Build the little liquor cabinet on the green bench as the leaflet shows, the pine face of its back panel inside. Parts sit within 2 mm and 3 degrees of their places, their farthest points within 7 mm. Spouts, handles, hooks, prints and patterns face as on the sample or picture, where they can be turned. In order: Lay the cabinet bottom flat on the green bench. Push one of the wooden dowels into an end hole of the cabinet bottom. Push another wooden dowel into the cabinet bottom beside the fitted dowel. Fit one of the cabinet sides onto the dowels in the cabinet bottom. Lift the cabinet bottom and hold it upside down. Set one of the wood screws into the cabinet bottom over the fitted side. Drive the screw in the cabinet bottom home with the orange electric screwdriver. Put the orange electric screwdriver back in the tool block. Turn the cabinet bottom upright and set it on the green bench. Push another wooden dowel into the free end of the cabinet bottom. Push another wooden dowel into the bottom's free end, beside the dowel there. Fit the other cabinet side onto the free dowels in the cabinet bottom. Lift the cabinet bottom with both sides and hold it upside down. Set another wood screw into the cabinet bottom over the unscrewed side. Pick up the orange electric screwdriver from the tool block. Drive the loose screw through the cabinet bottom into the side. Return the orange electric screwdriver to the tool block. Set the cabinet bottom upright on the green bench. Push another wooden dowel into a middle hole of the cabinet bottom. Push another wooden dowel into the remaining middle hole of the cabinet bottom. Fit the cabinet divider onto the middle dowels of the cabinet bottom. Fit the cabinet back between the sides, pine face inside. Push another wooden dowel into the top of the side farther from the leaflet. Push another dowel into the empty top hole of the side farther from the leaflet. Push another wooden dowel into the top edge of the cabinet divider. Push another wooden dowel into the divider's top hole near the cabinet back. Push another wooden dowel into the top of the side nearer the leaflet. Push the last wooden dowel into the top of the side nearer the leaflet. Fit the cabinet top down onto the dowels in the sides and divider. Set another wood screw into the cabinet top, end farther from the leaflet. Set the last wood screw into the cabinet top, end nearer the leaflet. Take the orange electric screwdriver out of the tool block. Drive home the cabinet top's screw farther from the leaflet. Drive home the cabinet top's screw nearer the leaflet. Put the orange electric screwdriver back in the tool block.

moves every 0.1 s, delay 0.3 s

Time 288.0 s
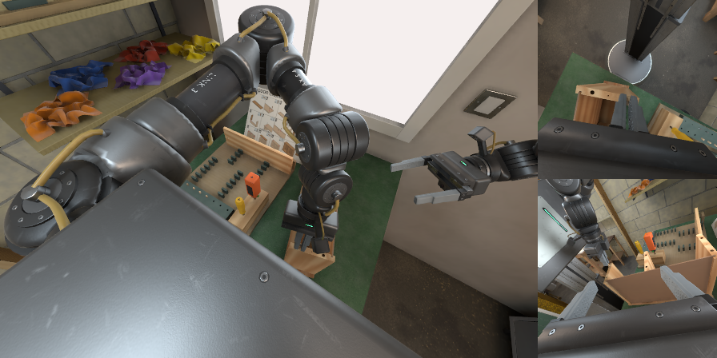C556 R581594311406534498508527596110e638557247 L519620279491595470405500530006e498537352 E534555

hold
hold
L500502500500500500510
L500502500500500500507
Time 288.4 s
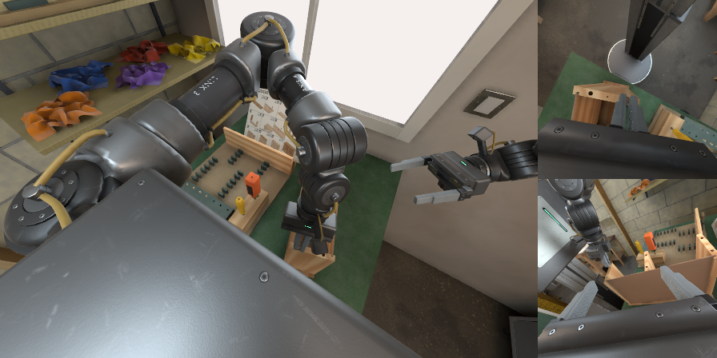C556 R581594311406534498508527596110e638557247 L519622279491595471405500530006e498539352 E534555

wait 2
L500498499
L500494499
L500491500
L500491500
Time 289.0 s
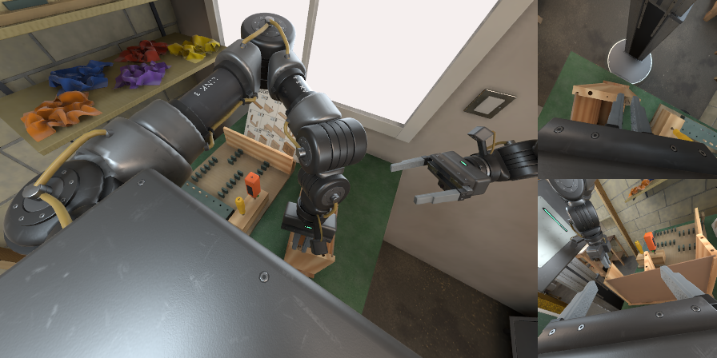C556 R581594311406534498508527596110e638557247 L519623279491595471404500530013e498539352 E534555

L500494500
hold
hold
L500500500500500500487
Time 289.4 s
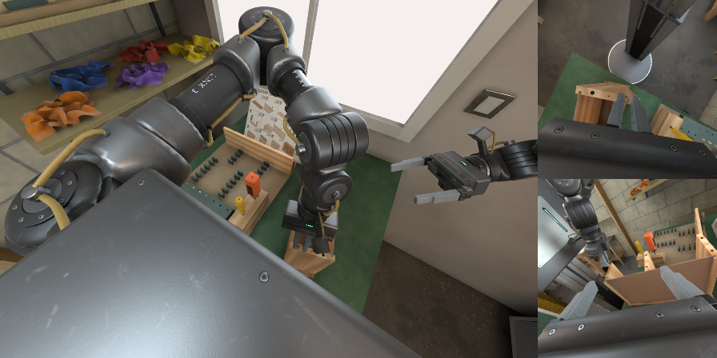C556 R581594311406534498508527596110e638557247 L519620279491595471405500530013e498537352 E534555

hold
hold
hold
hold
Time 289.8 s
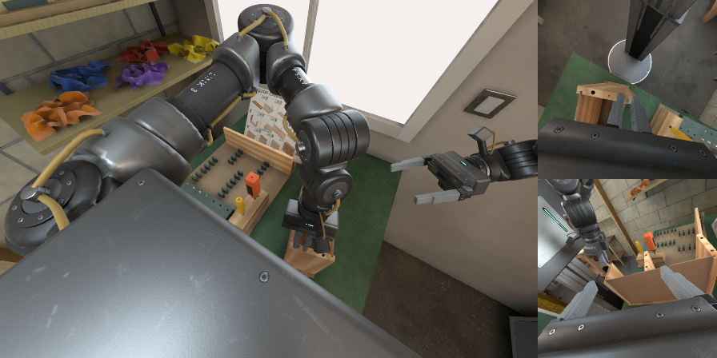C556 R581594311406534498508527596110e638557247 L519619279491595471405500530010e498536352 E534555

L500504502
L500508503
L500512502
L500516502
L500518501
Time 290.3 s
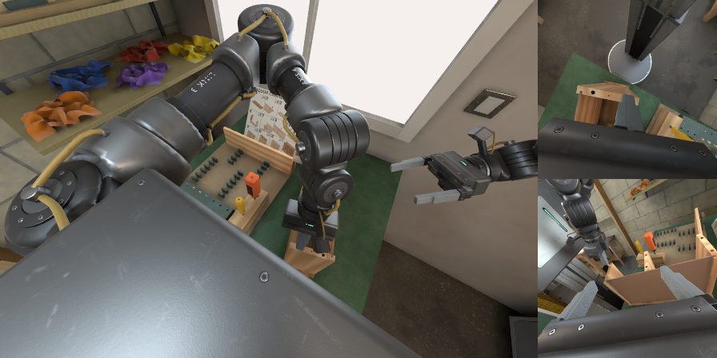C556 R581594311406534498508527596110e638557247 L519620279491595471405500530000e498537352 E534555

L500516501
L500505501
L499494503501500500522
L499485512501498500500
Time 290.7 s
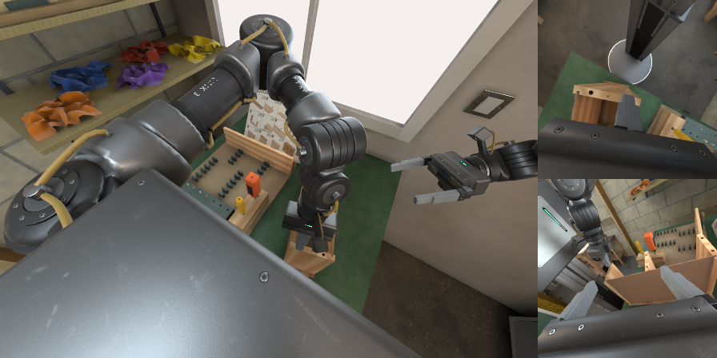C556 R581594311406534498508527596110e638557248 L519623280491595470405500530000e498540353 E534555

L497479523501496500500
L492483536501494500500
L487487547501492500500e449486520
L482491553501490500500e441489520
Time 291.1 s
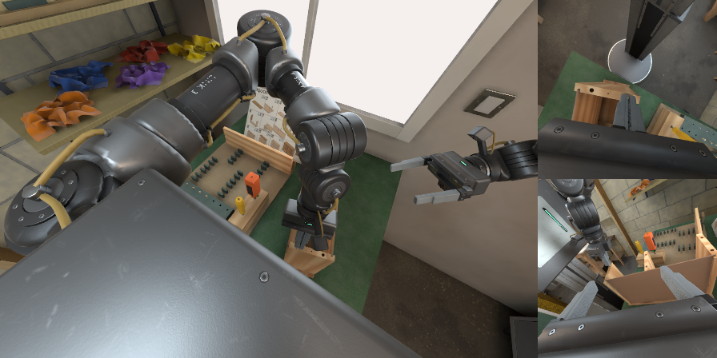C556 R581594311406534498508527596110e638557247 L519620281491595471404500529009e495537353 E534555

L479494553501490500500e439493517
L474497551501490500500e437498514
L470499549501490500500e437499509
L466502544501490500500
